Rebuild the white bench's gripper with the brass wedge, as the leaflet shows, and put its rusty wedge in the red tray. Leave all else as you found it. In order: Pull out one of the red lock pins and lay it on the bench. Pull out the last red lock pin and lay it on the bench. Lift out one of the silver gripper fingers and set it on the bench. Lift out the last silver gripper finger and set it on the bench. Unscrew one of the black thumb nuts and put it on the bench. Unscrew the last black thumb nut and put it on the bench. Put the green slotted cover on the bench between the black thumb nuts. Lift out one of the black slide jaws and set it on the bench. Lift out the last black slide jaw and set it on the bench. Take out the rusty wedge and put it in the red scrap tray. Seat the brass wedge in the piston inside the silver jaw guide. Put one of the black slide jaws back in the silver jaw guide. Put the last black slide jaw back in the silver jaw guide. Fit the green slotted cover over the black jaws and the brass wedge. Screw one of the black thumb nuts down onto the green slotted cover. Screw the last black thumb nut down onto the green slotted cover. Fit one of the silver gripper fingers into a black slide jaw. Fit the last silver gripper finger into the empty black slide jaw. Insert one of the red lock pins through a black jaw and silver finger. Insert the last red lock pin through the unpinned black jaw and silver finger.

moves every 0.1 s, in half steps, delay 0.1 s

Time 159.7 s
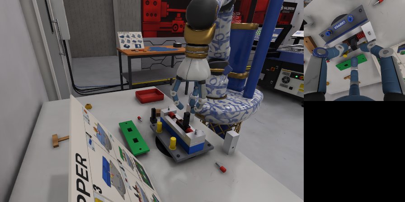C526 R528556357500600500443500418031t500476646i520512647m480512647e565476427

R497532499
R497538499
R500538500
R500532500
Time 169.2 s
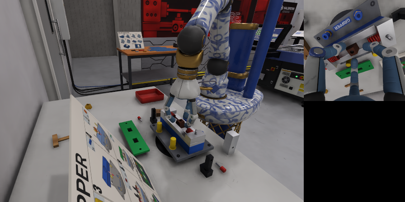C526 R525572362500600500443500418042t500471647i525515646m475515646e562477427

Ri502500501
Ri503501501
Rt500503500i501500501m502499500
Rt500505500i498499501m504498500
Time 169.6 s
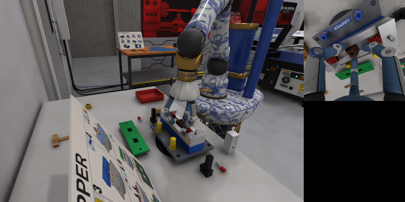C526 R525573362500600500443500418040t500472647i523513646m475514646e562477426

Rt500505500
Rt500505500i497498501m504498500
Rt500505500i497498500m504497500
Rt500505500i496497500m504497500
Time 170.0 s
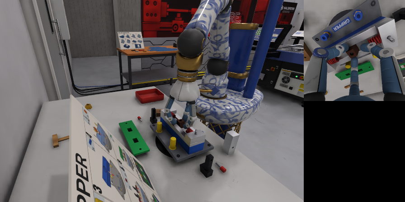C526 R525573362500600500443500418031t500477647i520512647m479512646e562477426

Rt500505500i496497500m504497500
Rt500505500i496498500m504498500
Rt500500499i496498500m501500500
Rt500499499i496498500
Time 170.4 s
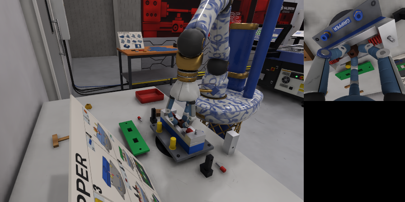C526 R525573362500600500443500418022t500481647i515509647m482510647e562477426

Ri496498500m500500499
Ri496497500
Ri495497500
Ri495497500
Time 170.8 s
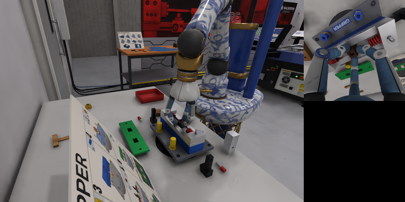C526 R525573362500600500443500418020t500480647i511506647m482511646e562477426

Ri495497500
Rt500502499i497499498m502498499
Rt500504498i496498496m504497498
Rt500503499i497499498
Rt500503499i497498498m504497498
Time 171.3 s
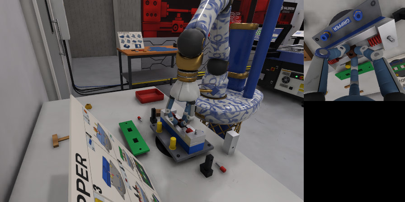C526 R525574362500600500443500418015t500481646i507504645m483510646e562477426

Rt500504499m505497498
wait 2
R500490500
R500478500
R500468500
R498464504
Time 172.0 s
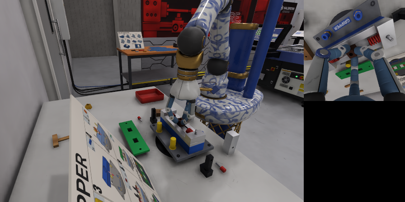C526 R525572362500600500443500418015t500481646i507504646m483510646e562477427

R495460519500494500500t500505498i497498498m505496498
R490460538500488500500i496497498
R481462564500480500500t500506497i495497497m507495497
R475470584500474500500
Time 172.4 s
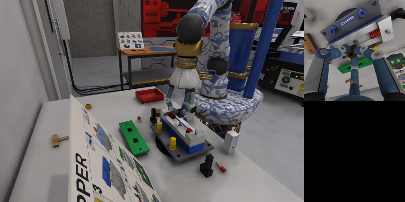C526 R524563368500600500448500414014t500481646i507504646m484510646e565473434

R473478597502470499500
R472484599502470499500i496497498
R471490598502470499500
R470494600503470501500
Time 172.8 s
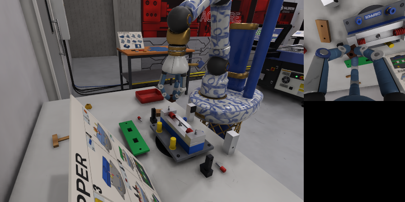C526 R519559385500600499465499406014t500482646i506504645m484510646e568469444

R470498600503468501500
R472502599502468499500
R472506599502470499500
R471512598500470500500
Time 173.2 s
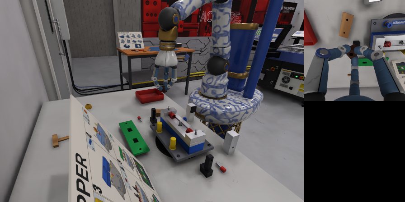C526 R512558406500600500488500401014t500482646i507503646m484510646e572466452

R473518597501470502500i496498498m506494497
R473524597503470501500
R473530594503470501500
R472536592502472499500
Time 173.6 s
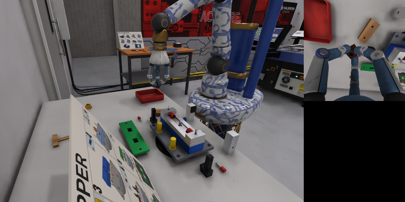C526 R506562427500600499510499400014t500482646i507504646m484510646e574466457

R475538593502472499500
R474540591501472502500
R476540586501474502500
R478540575503476501500
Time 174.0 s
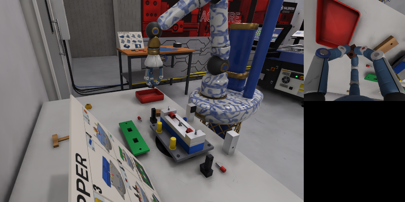C526 R500571448500600499532499405014t500482646i507504646m484510646e567467459

R485538550503484501500
R492532526501492502500
R498520508
Rm506493496
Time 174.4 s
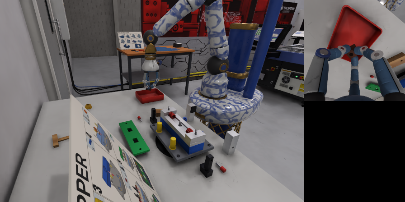C526 R497578457500600500542500409014t500482646i507504646m484510646e562468459

hold
hold
R498504501
R498512501
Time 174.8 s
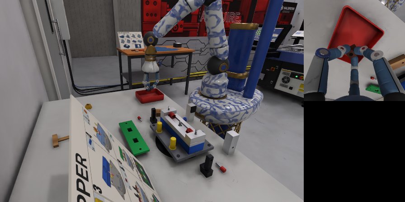C526 R497579457500600500542500409014t500481646i506503646m484510646e562468459

R498522501
R499530498
R500534500
R500536500
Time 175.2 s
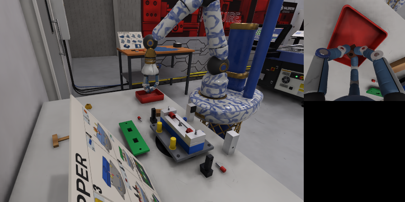C526 R496584458500600500542500409014t500481646i506503646m484510646e559469459

R500530500
R500520500
R501510502
hold
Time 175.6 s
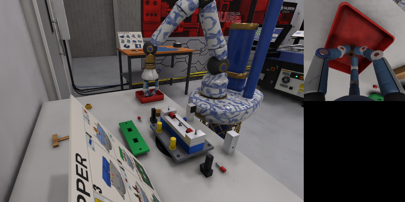C526 R496590457500600500542500409014t500481646i506503646m484510646e555471458

hold
hold
Rt500503499i498499499m504497498
Rt500499500i499500500m501500500
Ri501501500m499500500
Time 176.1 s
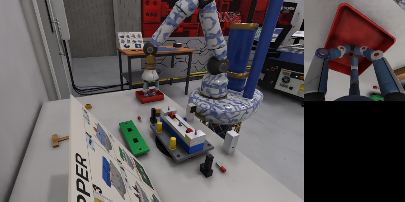C526 R497591458500600500542500409014t500481646i506504646m484510646e555471458

Rt500499500i502501500m498501500
Rt500498500i502501500m498501500
Rt500497500i503502500m497501500
Rt500497500i503502500
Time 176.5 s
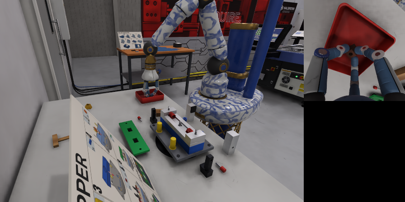C526 R497591458500600500542500409019t500479646i508505646m482511646e555471458

Rt500499500i508505500
Ri510506501m500499500
Rm501500500
hold
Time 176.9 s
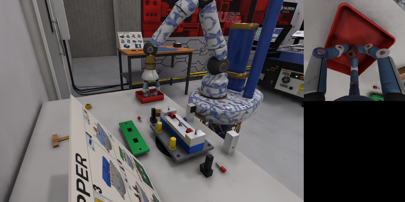C526 R497591458500600500542500409028t500477646i516510646m480511646e555471458

Rm500500501
R500492500
R500480500
R500466500
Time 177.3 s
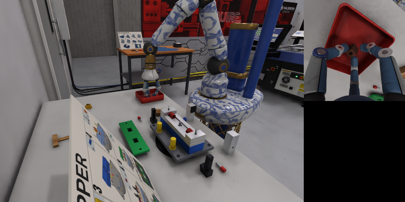C526 R497589458500600500542500409030t500477646i519511647m480512647e556471458

R499454498
R496454498500504500500t500495501i505503500m495503500
R488464495499512498500t500494501i506503500
R477478492499522498500t500495500
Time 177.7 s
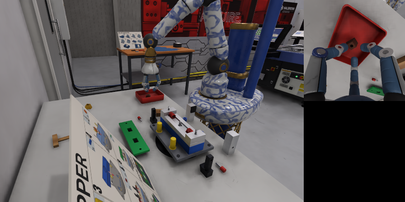C526 R496581457500600500540500408035t500474647i522513647m478513647e560469459

R471490489500532496500
R467496487500536496500
R464498486499538498500
R465500488499538498500
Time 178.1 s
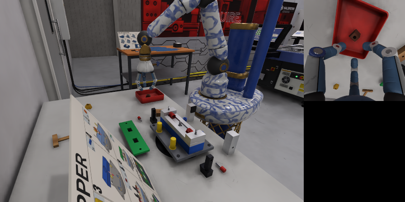C526 R489578455502600499514499401042t500471647i525514647m475514647e555471457

R467500487497538499500
R466500485497538499500
R465500488497538499500
R465500488497538499500
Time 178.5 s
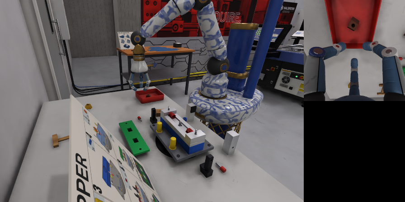C526 R483578452503600497489498401042t500471647i525514647m475514647e551473455

R465500488497538499500
R466500485497538499500
R467500487497536499500
R465500488497538499500
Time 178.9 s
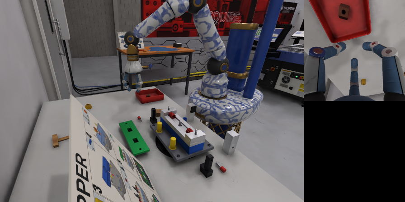C526 R475578449503600495462496408042t500471647i525514647m475514647e545477453

R465500488497538499500
R465500488498538501500
R467500487497536502500
R467500487496538500500
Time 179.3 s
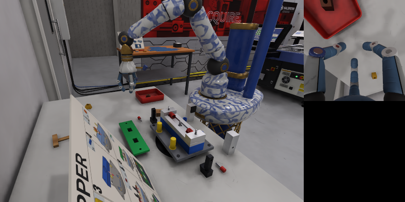C526 R468579446502600492438495422042t500471647i525514647m475514647e540480451

R465500488497538499500
R465500488498538501500
R467500487497538502500
R467500487497538502500
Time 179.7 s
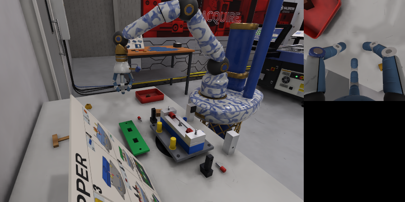C526 R461579443500600490419494442042t500471647i525514647m475514647e536484448

R465500488497536502500
R466500485497536502500
R467502487497538502500
R465502488497538502500e485520481
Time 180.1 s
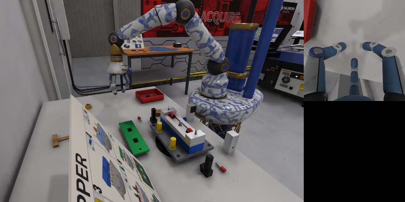C526 R453579440496599488406493466042t500471647i525514647m475514647e532488446

R465502488497538502500
R466500485498538501500
R467500487498538501500
R467502487498538504500
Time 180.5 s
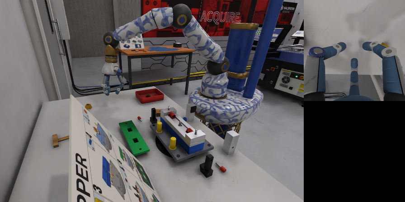C526 R446579437493599488400492494042t500471647i525514647m475514647e528492443

R467502487498538504500
R467502487498538504500
R466502485498538504500
R467502487498538504500
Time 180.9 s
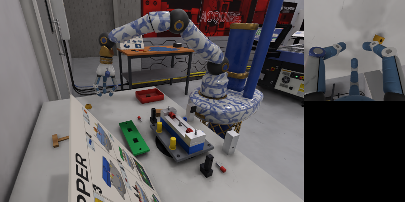C526 R439580435488599489403491522042t500471647i525514647m475514647e525497440

R467504487498536504500
R466504485498536504500
R466502485498538504500
R466502485498538504500
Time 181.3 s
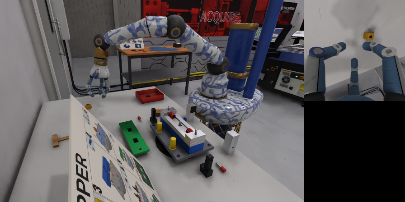C526 R431580431483598492415490551042t500471647i525514647m475514647e521504437

R465502488498538504500
R467504487499538503500
R467504487500538504500
R466506485499536505500
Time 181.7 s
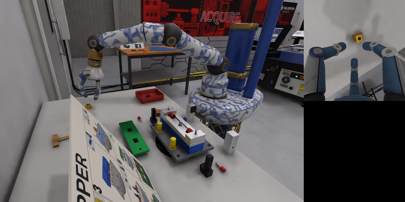C526 R423581428480598496432489573042t500471647i525514647m475514647e517513435

R467506487498536504500
R473514490498528504500
R482522492499518503500
R491520496499510503500
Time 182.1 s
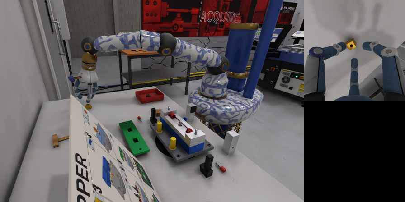C526 R418583426478598500448489585042t500471647i525514647m475514647e513520436

hold
hold
hold
hold
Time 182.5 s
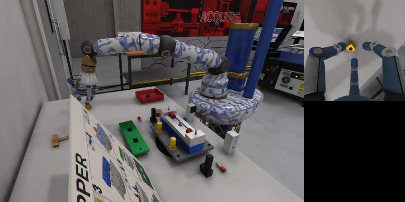C526 R417585426477597500451488586042t500471647i525514647m475514647e512522435

R499504498
R498510497
R499518498
R500522500
R500522500
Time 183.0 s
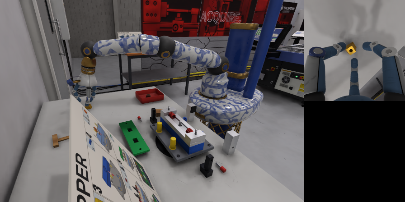C526 R417587426477597500451488586042t500471647i525514647m475514647e512523435

R500518500
R500510500
hold
R500500500
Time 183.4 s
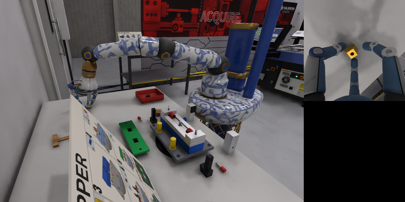C526 R417591426477597500451488586042t500471647i525514647m475514647e512524435

Rt500503500i497499500m504498500
Rt500505500i495497500m505497500
Rm505497500
Rt500505500i495497500m506497499
Rt500505500i495497500m506497499
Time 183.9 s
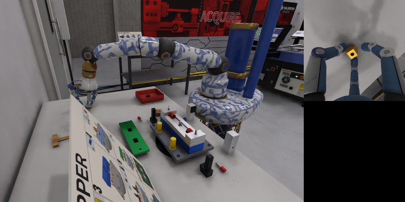C526 R417591426477597500451488586033t500475646i522512647m479512647e512524435

Rt500505500i495497500m505497500
Rt500505500i495497500m504497500
Rt500499500i495497500m500499500
Ri495497499m499500499
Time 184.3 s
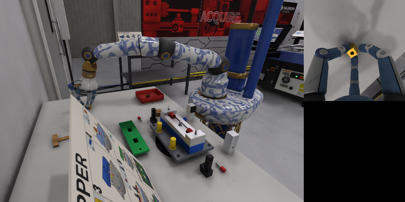C526 R417591426477597500451488586022t500480647i516509647m484510647e512524435

Rt500499499i495497499
Ri495497500
Ri496498500
Ri496498500
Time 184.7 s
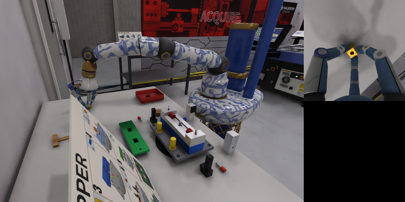C526 R417591426477597500451488586019t500478646i510505647m483510647e512524435

Ri495497500
Ri498499499m502499499
Rt500503499i496498497m505497498
Rm504497498
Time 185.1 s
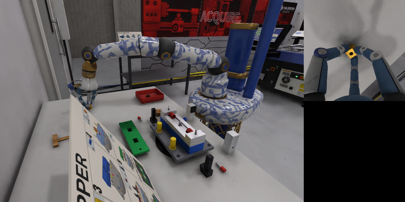C526 R417591426477597500451488586016t500479646i506504647m483510646e512524435

Rt500503499
Rt500504499i497498498m504497498
Ri496498498m505497498
hold
R500496500
R500488500t500504498
R503476501500498500500m505496498
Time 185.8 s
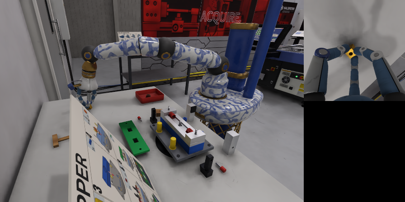C526 R417591426477597500451488586014t500480646i505503645m485509646e512524435

R517464493500492500500
R531456482502484499500
R549454469503474501500t500505498i495497497m507495497
R562458464503466501500t500506498
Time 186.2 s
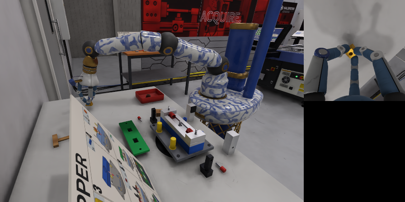C526 R420584424477597499446488583014t500480646i505503645m485509646e515518433

R572460461504464500500e565424465
R571462459504464500500
R570462457504464500500
R569462460504464500500
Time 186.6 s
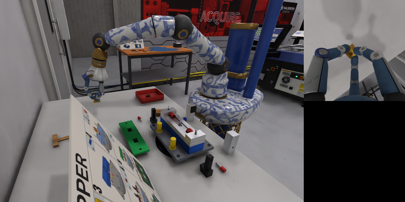C526 R434576416476597495427485566013t500480646i505503645m485509646e529501426

R569462460504464500500
R569464460504462500500
R571466459504462500500
R569470460504464500500
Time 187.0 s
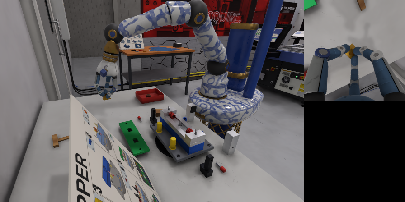C526 R449569407477597492412483544013t500480646i505503645m485509646e541489425

R569474460504464500500
R568478458503464501500
R568486458504464502500
R569492460504464502500
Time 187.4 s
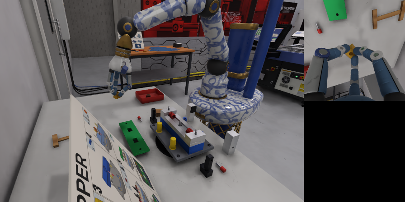C526 R466563397478597488403480515013t500480646i505503645m485509646e555479429

R568496458503464501500
R569498460501464502500i496498498m507494496
R569500460501462502500
R569500460501462502500
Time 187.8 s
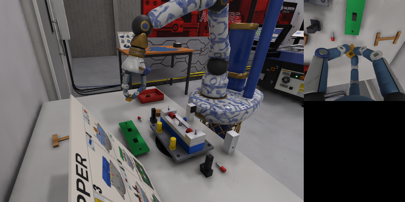C526 R479562390479596484403478492013t500480646i505503645m485509646e561475431

R569500460501464502500
R568498458501464502500
R569498460499464503500
R569500460499462503500
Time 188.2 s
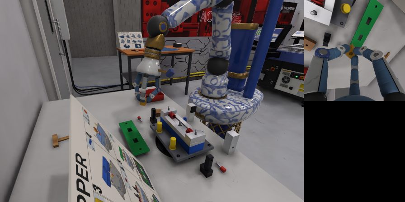C526 R494562381482596479409475466013t500480646i505503645m485509646e568471435

R569500460499462503500
R570498457499464503500
R568500458500464504500
R568498461500464504500
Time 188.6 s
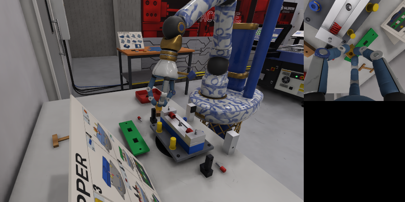C526 R508562373485596475423473443013t500480646i505503645m485509646e572469438

R566502462501464502500
R560504463501468502500
R542514473500478500500
R524522486498488501500
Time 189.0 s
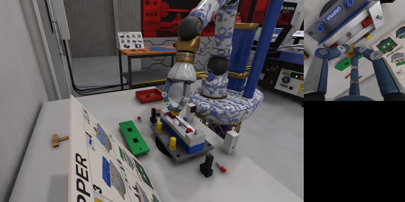C526 R522563364489595472441471425013t500480646i505503645m485509646e575469439

R510518497500494500500
hold
hold
hold
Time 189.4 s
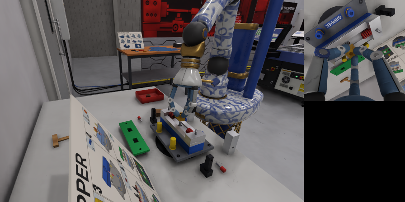C526 R526566363490595471445471422013t500480646i505503645m485509646e575469438

R503502501493502495500
R503506501489504493500
R501512502490502494500
R500516500496500498500t500506497i497498498m506493495
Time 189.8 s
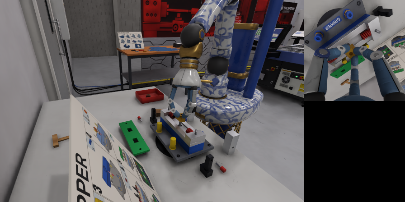C526 R526568363493594466443468424013t500480646i505503645m485509646e574469439

R498516501
R498516501
R500512500
R500506500
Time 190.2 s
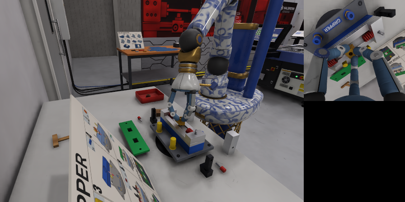C526 R526571363494594466443469424013t500480646i505503645m485509645e573469438

R500502500
R503500501
R504500502
R504500502
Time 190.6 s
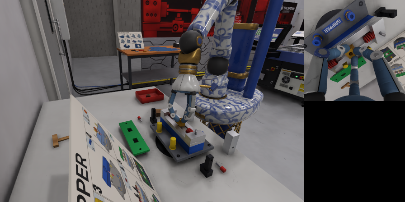C526 R526571363494594466443469424013t500480646i505503645m485509645e573469437

R500502500504500491500
R494504497509500479500e482516469
R491508496513500474500
R491508496511500475500
